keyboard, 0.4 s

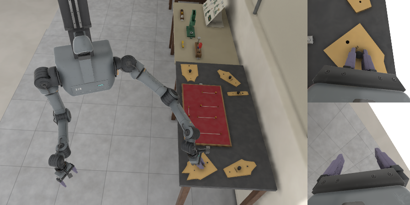R -453 1582 660, 18 98 -7, -50 3 -86, 94. L 376 1489 724, 52 84 -16, -29 1 -96, 22. Base. Camera 2315, 4 77 63, 100 -5 0

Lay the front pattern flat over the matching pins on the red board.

L> r5 x22
